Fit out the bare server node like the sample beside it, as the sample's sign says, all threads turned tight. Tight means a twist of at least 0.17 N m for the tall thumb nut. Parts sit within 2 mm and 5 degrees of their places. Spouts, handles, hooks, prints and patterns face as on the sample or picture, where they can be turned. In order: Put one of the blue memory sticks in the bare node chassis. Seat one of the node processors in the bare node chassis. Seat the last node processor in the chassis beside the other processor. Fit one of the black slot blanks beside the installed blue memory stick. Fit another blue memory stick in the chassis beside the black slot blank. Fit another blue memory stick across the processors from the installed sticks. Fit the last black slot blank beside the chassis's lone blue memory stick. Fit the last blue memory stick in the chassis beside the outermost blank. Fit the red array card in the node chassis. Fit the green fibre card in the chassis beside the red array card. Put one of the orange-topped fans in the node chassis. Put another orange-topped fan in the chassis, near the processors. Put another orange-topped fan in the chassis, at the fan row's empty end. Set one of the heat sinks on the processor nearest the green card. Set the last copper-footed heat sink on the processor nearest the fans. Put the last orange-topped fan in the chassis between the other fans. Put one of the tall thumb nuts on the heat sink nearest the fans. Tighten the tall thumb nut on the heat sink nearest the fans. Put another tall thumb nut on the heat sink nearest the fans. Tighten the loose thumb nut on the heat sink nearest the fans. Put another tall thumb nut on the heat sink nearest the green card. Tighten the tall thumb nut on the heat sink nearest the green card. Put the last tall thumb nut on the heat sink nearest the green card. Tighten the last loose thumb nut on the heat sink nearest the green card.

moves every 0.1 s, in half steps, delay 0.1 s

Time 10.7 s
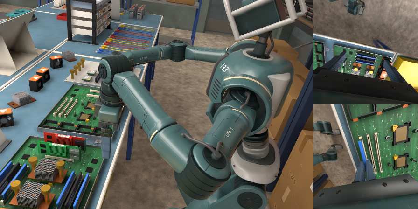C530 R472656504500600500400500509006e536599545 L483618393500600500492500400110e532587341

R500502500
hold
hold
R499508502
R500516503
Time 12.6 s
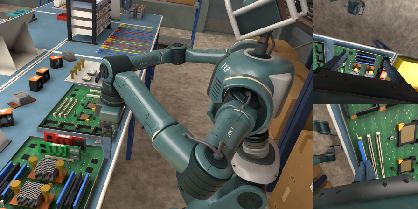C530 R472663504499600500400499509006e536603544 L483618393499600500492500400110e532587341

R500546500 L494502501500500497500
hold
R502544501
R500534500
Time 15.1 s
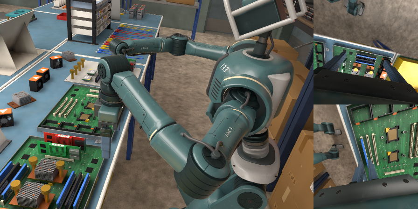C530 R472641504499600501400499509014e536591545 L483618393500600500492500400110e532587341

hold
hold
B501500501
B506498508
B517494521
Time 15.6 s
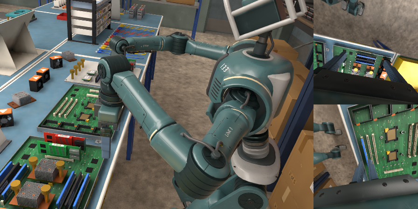C530 R472639504499600501400499509014e535590545 L483618393500600500492500400110e532587341

B530490537
B541487550
B548484560
B553483567
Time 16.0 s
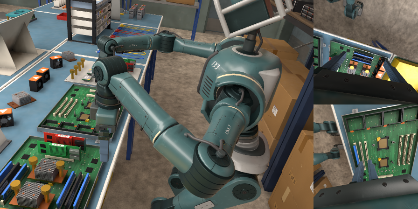C530 R459640498499600501400499498014e517590546 L480618388500600500502500400110e534587342

B556483570
B556483569
B552484564
B546486556
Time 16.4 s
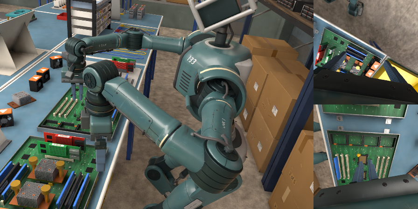C530 R433640482499600501403500478014e480590541 L477618380500600500523500403110e539587346

B536489545
B525492533
B513496518
hold
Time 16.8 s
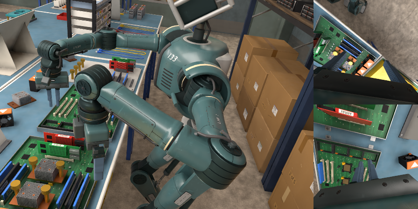C530 R416640467499600501407500463014e454590532 L475619372500600500537500407110e542587349

hold
hold
hold
hold
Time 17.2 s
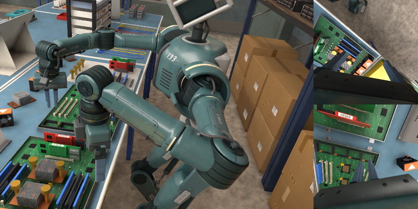C530 R417640467499600501407499463014e454590532 L476618372500600500538500407110e542587348

hold
R501494508500504500500
R501488518500510500540
R502486538500518500540
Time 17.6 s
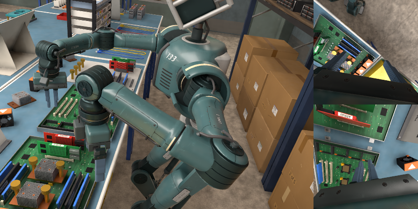C530 R417639468499600501407499464014e454590533 L476618372500600500538500407110e542587348

R504490562500530500540
R505492588500542500540
R505494608500552497500
R507498619500558497500
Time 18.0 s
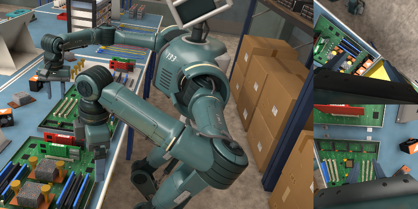C530 R417637481499600501401499485042e454590547 L476618372500600500538500407110e542587349

R508502622501560498500
R508504622501560498500
R506506624501560498500
R506508624501560498500
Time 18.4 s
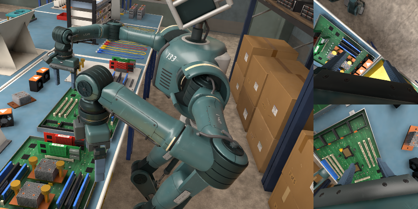C530 R418637507500600500405499530064e460591570 L476618372500600500538500407110e542587349

R506512624500560500500
R506514624500560500500
R506516624501560498500
R508518622501560498500
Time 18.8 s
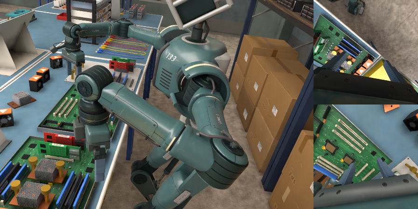C530 R420639535500600500428500570064e472592590 L476618372500600500538500407110e542587348

R506522621500560500500
R506526621500558500500
R507532619501558498500
R505538612501554498500
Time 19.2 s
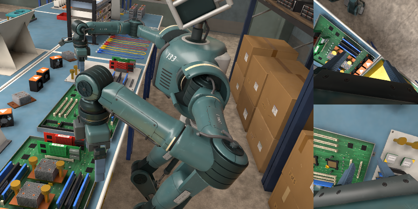C530 R421644562500600500467500594064e485594602 L476618372500600500538500407110e542587348

R505546602502550501500
R504550580502538501500
R504550552500526500500
R501540526
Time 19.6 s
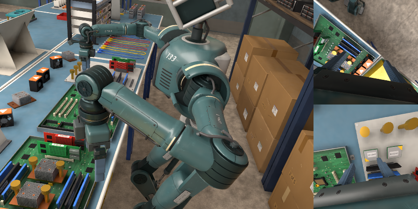C530 R422654584500600500503500600064e494596608 L476618372500600500538500407110e542587348

R500528507502504501500
R500514500
hold
hold
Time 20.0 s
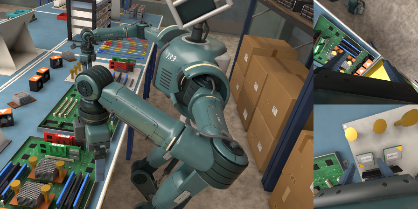C530 R422660587500600500509500600064e495597608 L476618372500600500538500407110e542587348

R498506499
R497514500500498500500e492498497
R497518500e492496497
R497518500
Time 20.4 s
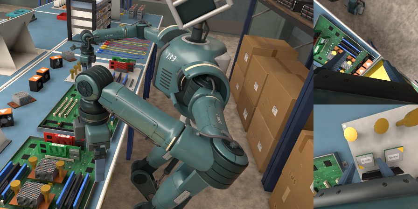C530 R422663587500600500508500600064e494597608 L476618372500600500538500407110e542587348

R500516500
R502512501500500500483
R500506500
hold
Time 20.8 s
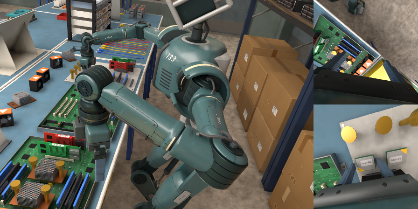C530 R422666587500600500508500600058e494597607 L476618372500600500538500407110e542587348

R500500500
R500500500500500500493
hold
R500498500
R500490500
R500480497
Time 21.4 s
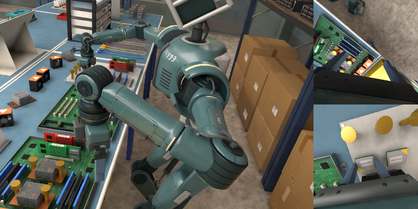C530 R422665587500600500508500600051e494597607 L475618372500600500538500407110e542587348

R502466484
R506454465
R513452438
R516458413
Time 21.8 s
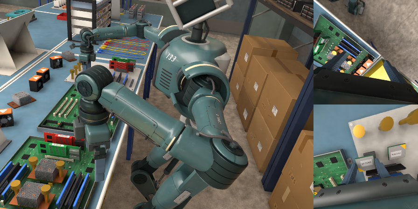C530 R423657582499600500508500600051e494596608 L476618372500600500538500407110e542587348

R520466398
R521474389500500497500
R523480388
R522486385
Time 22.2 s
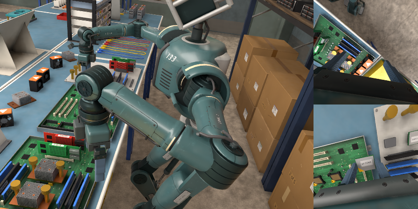C530 R427650559500600501508499600051e489595605 L476618372500600500538500407110e542587348

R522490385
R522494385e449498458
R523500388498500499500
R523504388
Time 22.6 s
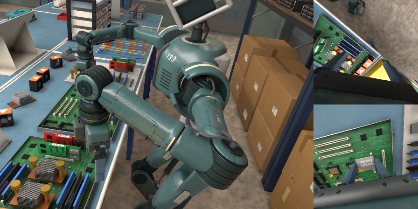C530 R433649531500600501508499600051e475596593 L476618372500600500538500407110e542587349

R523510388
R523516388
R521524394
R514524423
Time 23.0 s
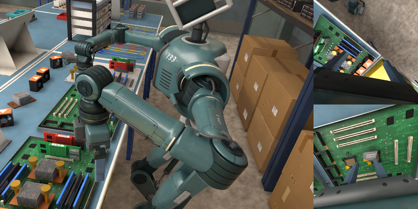C530 R437651509500600501508499600045e466598581 L476618372500600500538500407110e542587349

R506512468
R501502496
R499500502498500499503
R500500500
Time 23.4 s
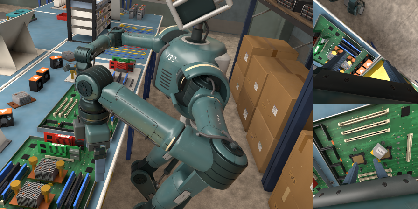C530 R439654502500600500509500600047e462600574 L476618372500600500538500407110e542587349

hold
R500500500500500500512
R499500504500508500500
R499502509499518502500
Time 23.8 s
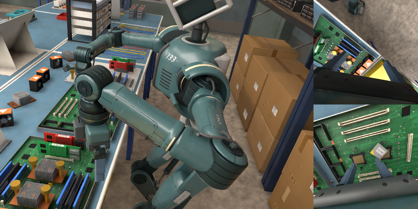C530 R438654502501600500511500599060e462600574 L476618372500600500538500407110e542587349

R499506519496534502500
R498508526495550504500
R498512530495560504500
R498516533494564505500
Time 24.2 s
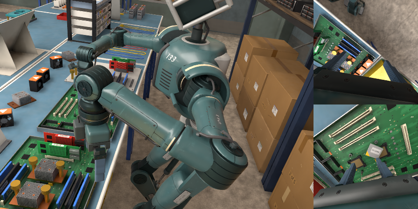C530 R438655506498600497539504592060e465601578 L476618372500600500538500407110e542587349

R498520533494562505500
R498520530495558504500
R498516523496546502500
R498510516498530503500
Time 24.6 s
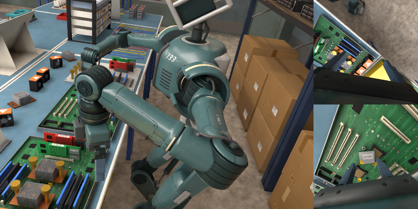C530 R437659513492600495575509566060e470604586 L476618372500600500538500407110e542587349

R500506510499516502500
hold
hold
R500506497499500502500
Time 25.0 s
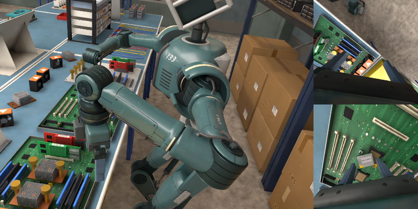C530 R437660515490599494581511557060e472605588 L476618372500600500538500407110e542587349

R498514496498500503500
R497520498495500504500
R498520499
R500516500499500502500
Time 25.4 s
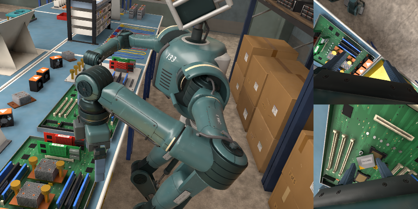C530 R437664515489599492581514557060e473606589 L476618372500600500538500407110e542587349

R500510500499500502487
R500506500
hold
hold
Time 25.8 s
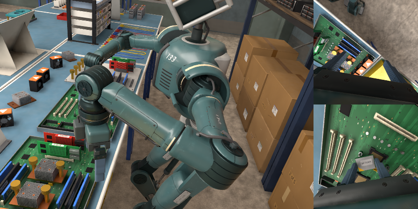C530 R437665515488599491581515557051e473607589 L476618372500600500538500407110e542587349

hold
R500500500500500500494
hold
R500492500
R500480500500498500500
R500462500500492500500
R503450502502480497500
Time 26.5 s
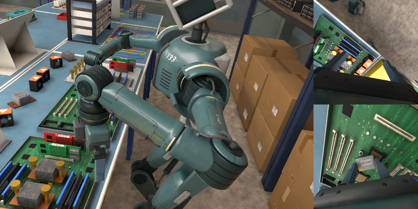C530 R437662515488599491580515558051e473606589 L476618372500600500538500407110e542587349

R510460507506456495500e494470501
R513480512510432493500
R514498515510422493500
R513512512510422493500
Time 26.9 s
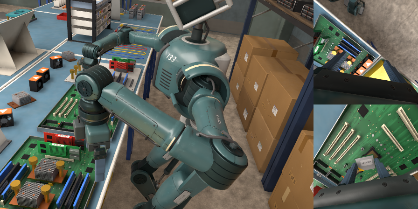C530 R439655517496600494553508585051e472601589 L476618372500600500538500407110e542587349

R512526511510434497500
R509534509508452499500
R505530506504472501500
R503522502
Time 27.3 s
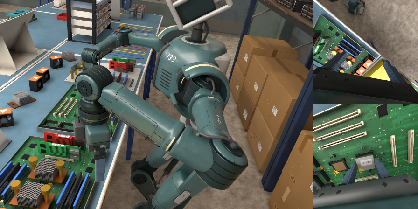C530 R441661519500600500512500599051e472602588 L476618372500600500538500407110e542587349

R502512501500498500500
R500504500
hold
hold
R500502500502498501500
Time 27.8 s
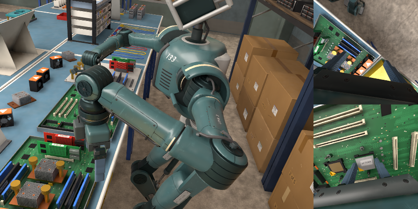C530 R442664519500600500509500600051e472603588 L476618372500600500538500407110e542587349

R501506498
R501508498
R500510500
R500510500
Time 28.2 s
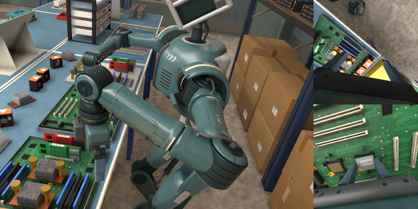C530 R442665519500600501508499600051e472604588 L476618372500600500538500407110e542587349

R500510500
R500506500
hold
hold
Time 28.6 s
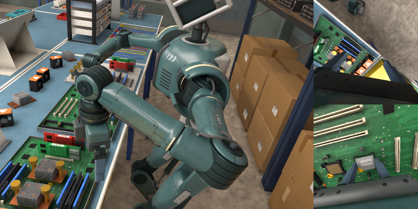C530 R442666519500600501508499600051e472605588 L476618372500600500538500407110e542587349

R500502500500500500510
hold
hold
hold
R500496500
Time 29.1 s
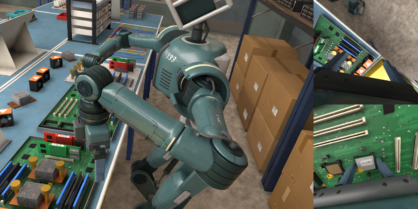C530 R442667519500600501508499600061e472605588 L476618372500600500538500407110e542587349

R500486500
R499468502
R498450506
R493440527500500500503
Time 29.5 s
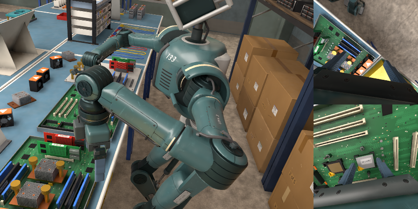C530 R442662519499600501508499600061e472602588 L476618372500600500538500407110e542587349

R486440559
R484450587500498500500
R481464605
R476474611e562476555
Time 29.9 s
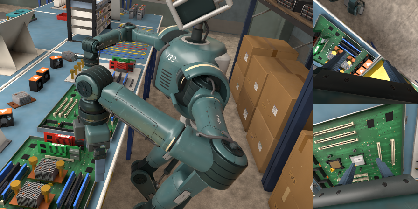C530 R439650534499600500507500600061e481597599 L476618372500600500538500407110e542587349

R476482614500498500500
R476488614
R478494615
R478500615
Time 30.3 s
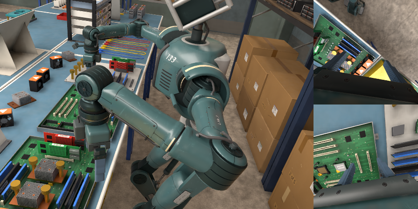C530 R434646556500600500506500600064e491594606 L476618372500600500538500407110e542588349

R478504615502498501500
R477508617
R475514616502498501500
R477522610
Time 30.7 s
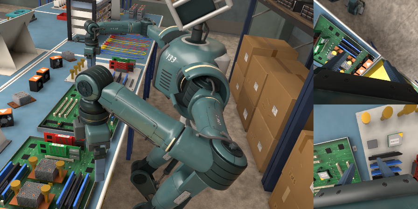C530 R430647581500600500506500600064e499594611 L476618372500600500538500407110e542588349

R481530605500498500500
R484538587
R487544562e491504496
R493542537e488502496
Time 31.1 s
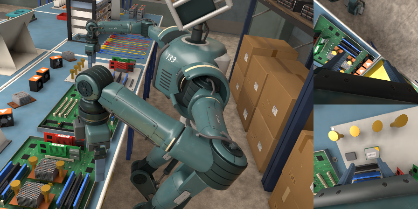C530 R425655605500600499505501600064e500595611 L476618372500600500538500407110e542588349

R497532515
R499520502
hold
hold
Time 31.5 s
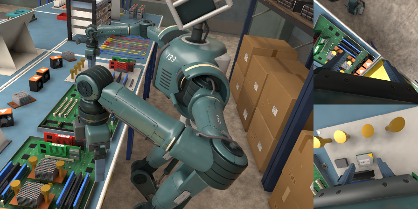C530 R424661609500600500504500600064e499596610 L476618372500600500538500407110e542587348

hold
R498506499502504501500
R498512499502506501500
R500518497500506500500
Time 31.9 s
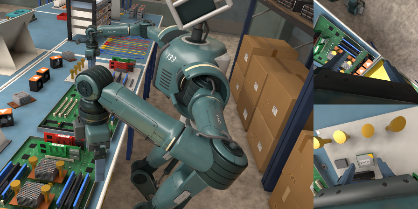C530 R424661608500600500506500600064e499596610 L476618372500600500538500407110e542587349

R501520498
R500516500
R500510500500500500483
R500506500
